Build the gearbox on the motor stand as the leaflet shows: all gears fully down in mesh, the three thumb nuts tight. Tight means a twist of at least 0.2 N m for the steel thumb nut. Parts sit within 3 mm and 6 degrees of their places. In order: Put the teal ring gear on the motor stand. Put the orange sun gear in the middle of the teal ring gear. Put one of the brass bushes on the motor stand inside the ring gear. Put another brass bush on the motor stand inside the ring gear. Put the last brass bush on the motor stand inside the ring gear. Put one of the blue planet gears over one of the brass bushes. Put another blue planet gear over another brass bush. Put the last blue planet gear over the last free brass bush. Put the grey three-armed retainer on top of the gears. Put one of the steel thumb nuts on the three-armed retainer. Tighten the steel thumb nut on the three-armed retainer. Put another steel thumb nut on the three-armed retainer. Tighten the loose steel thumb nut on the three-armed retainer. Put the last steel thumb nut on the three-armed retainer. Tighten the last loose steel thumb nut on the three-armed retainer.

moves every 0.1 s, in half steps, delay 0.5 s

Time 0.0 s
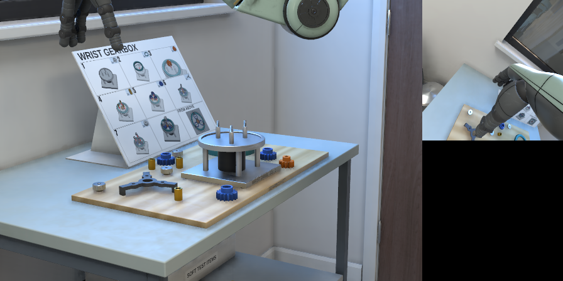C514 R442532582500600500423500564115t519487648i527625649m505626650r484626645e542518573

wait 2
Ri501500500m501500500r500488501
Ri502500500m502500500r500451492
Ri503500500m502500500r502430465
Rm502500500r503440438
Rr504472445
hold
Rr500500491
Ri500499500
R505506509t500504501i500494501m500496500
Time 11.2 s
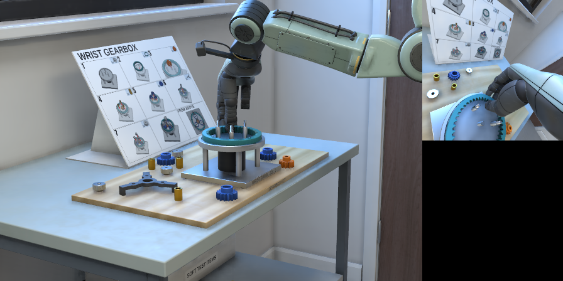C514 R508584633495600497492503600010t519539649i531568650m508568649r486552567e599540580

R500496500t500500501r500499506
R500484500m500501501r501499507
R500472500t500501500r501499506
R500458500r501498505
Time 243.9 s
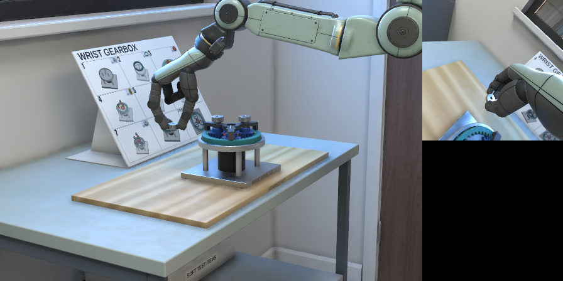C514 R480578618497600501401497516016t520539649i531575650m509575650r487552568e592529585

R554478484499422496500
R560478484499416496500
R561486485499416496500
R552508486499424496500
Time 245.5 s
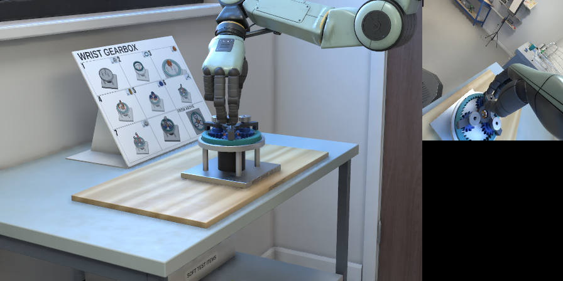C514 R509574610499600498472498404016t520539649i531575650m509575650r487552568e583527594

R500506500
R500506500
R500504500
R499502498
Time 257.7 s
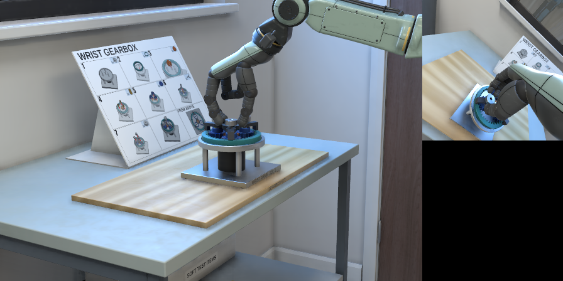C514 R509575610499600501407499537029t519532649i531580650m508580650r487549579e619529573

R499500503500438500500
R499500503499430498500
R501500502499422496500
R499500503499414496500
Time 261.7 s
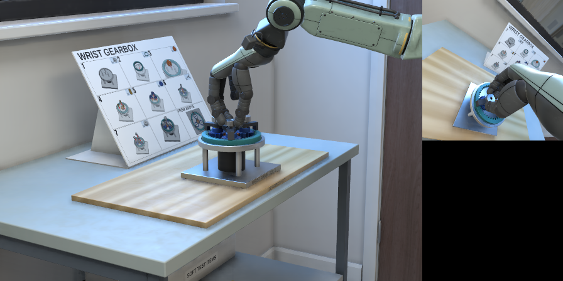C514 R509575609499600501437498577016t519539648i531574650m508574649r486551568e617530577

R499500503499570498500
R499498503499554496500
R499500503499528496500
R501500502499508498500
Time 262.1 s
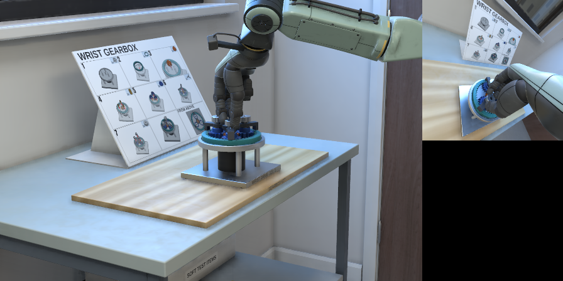C514 R509576609499600502486498599016t519539648i531574649m508574649r486551568e603530579

hold
hold
R501500502499498498500t502511497i499495499m500496499
R501500502499496498500t500503500i500499500m500499500
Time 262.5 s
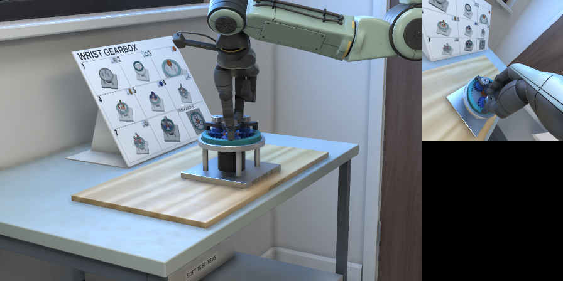C514 R508576609500600502525498597016t518538648i531573649m508574649r486551568e590529579

R501500502497488499500t500499500i500501500m500501500
R501500502497474499500
R501502502500446500500i500501500m500501500
R502502499500422500500t500500499i500501500m500501500
R504500499500416500500t500498500i500504500m500504500
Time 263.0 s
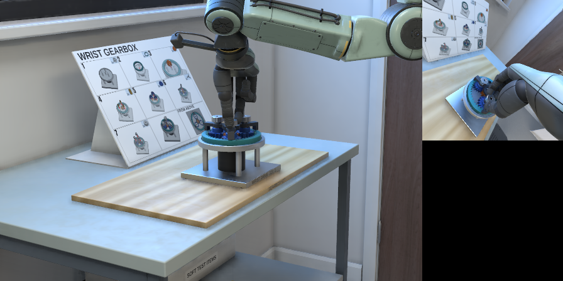C514 R509575609501600503525497597017t519538649i531574650m508574649r486551568e590529578

R504500501498420501500t499497500i500503500m500505500
R504500501498428501500m500502500
R503500501501434502500t500498500i500501500r500498504
R500500500501438502500i500501500m500499500r500499506
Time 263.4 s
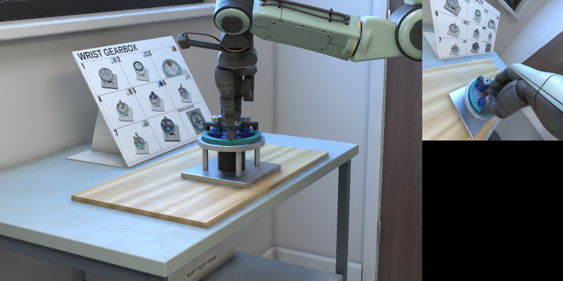C514 R508576610501600502495498600021t519535649i531575650m508576649r486551568e602530579

R500500500499442503500i500502500m500501500r501499506
R502502499499446503500r501499507
R502500499498450501500r500499506
R501500502498450501500r500499505
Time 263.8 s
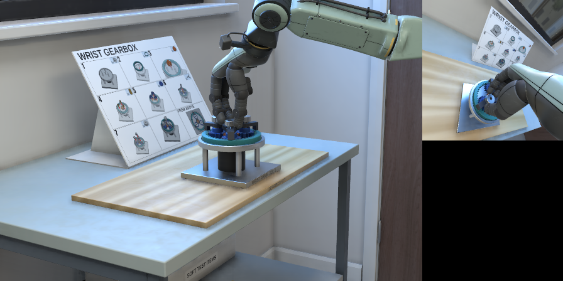C514 R509575610501600502441499581027t519533649i531578650m508580649r486551568e616530577

R501500502498450501500
R501500502500450500500
R500500500501448502500
R500500500498446501500
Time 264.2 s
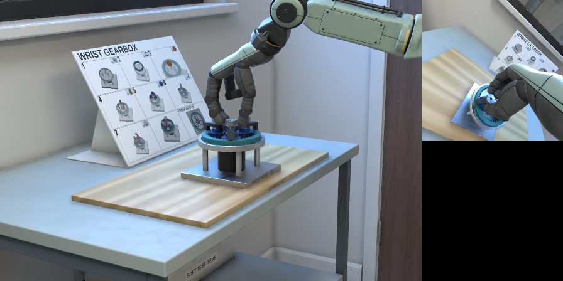C514 R509576609499600501413499549029t519532649i531580650m508580649r487549576e620529574

R501500502497442499500
R499500503500438500500
R499502503500430500500
R499500503499422498500
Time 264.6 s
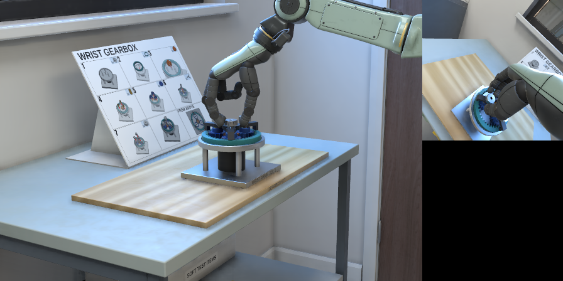C514 R509575610499600501401499512029t519532649i531580650m508580649r487549580e616530573

R499500503499414496500
R499500503499408496500
R498500501499412496500
R500498500499428496500
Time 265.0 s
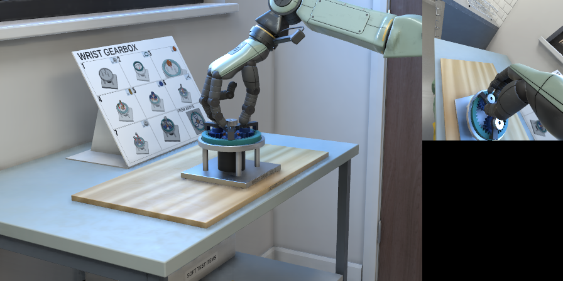C514 R509576610498600500406498467029t519532649i531580650m508580649r487549580e606530578

R500498500499452498500
R502500499499478498500
R502500499
hold
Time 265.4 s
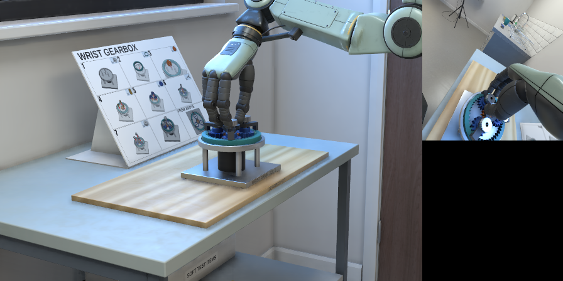C514 R509576610498600500446499416029t519532649i531580650m508580649r487549580e589529590

hold
Rt501504500i500497500m500497500
R500500500499502498500t501505500i500496500m500496500
R500500500t500505500i500496500
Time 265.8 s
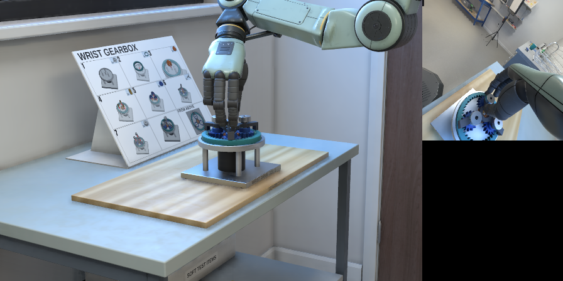C514 R509576610499600499473499404029t519532649i531580650m508580649r487549580e583527594

R500500500500502500500t500504500i500496500m500496500
R500500500500512500500t500504500i500496500m500499500
R500500500500526500500t500505499i499499500m500498500
R500502500501556502500t502515495i499495498m499494497r500500497
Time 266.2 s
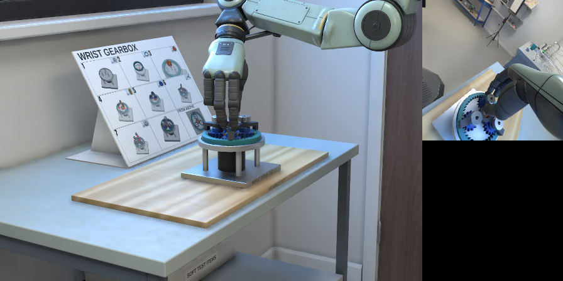C514 R509575610500600499473499404026t519534649i531579650m508579649r487549580e583527594

R502502499501584502500t502517494i498493497m499492496r500500496
R501500497501592502500t502515495m500494497
R501500496501590502500t502517494i499491497m500493497r500500497
R499498498501582502500t503523492i499489496m500491496r500500497
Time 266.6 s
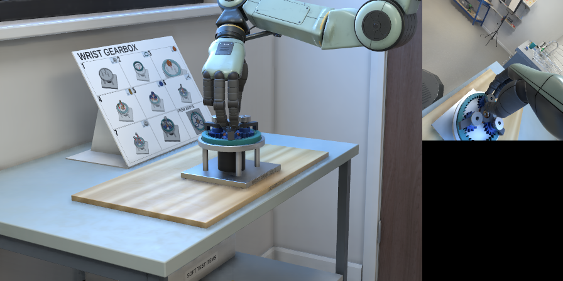C514 R509575610500600498466499406019t519537649i531575650m508576650r487549580e585527593

R499498498501574502500m500490496r500500497
R499498498503568501500t503524491i498488496r500501497
R499498498503562501500r500501497
R497498499503558501500
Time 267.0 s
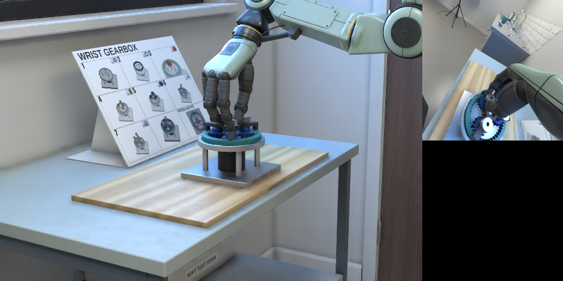C514 R509576610500600499419499442017t519539648i530575649m508575649r487549576e602530581

R497498499501554502500t504523492i497489497r500501497
R497500499501552502500
R497500499502550499500
R497498499502550499500t503522493m499491497r500501498
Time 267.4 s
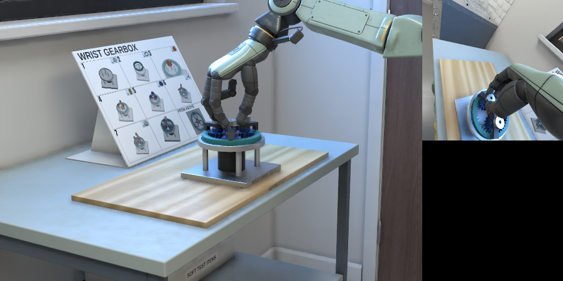C514 R509576610499600499400499493016t519540648i532574649m508575649r487549572e614530574

R497500499502552499500
R496500499502552499500t503520493i498490497m500492497
R496500501500554500500m500493497
R496500501500558500500t503519494i499491497m500494498
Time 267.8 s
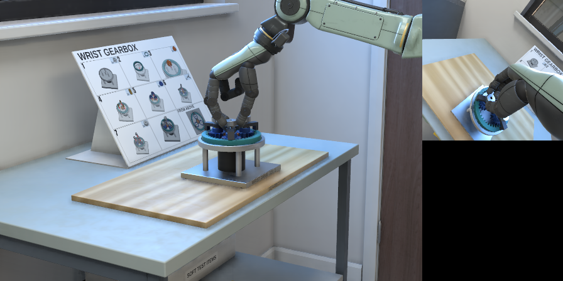C514 R509576610499600500406499534016t519540648i531575649m508574648r487550569e620529574

R496500501502562499500t503519494
R496500501502568499500
R496500501501576497500
R496500501501582497500t503518494i498492498
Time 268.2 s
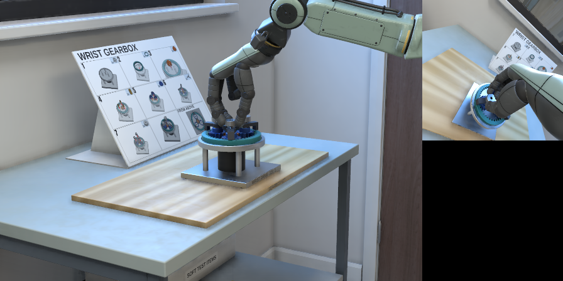C514 R509576609499600501426499567016t519539648i530575649m508574649r487551567e618530577

R496500501501578497500m500495498
R496500501499566498500
R497500503499548498500
R499498503499524496500
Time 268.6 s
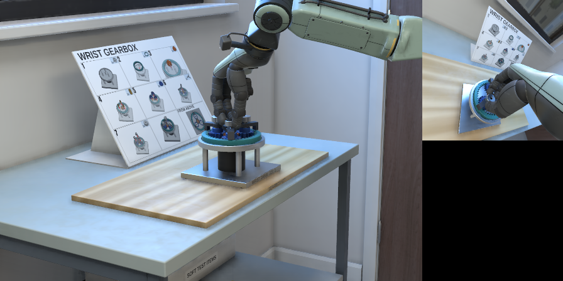C514 R509576609499600501467498594016t519539648i531574649m508574649r487551567e607530579

hold
R499500503
R499500503500500500500
hold
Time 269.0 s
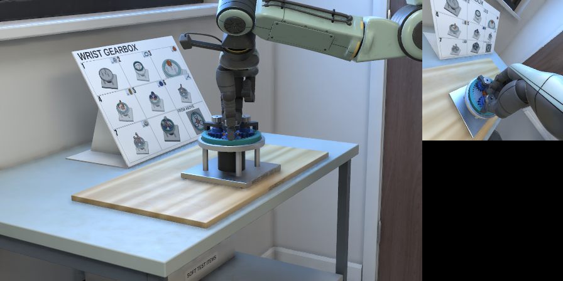C514 R509576609500600502520498598016t518539648i531574650m507574649r487551567e591529579

hold
Rt502509498i499496499m500497499
R499500503499496498500t500501500i500499500m500499500
R499500503499488498500t500499500i500501500m500501500
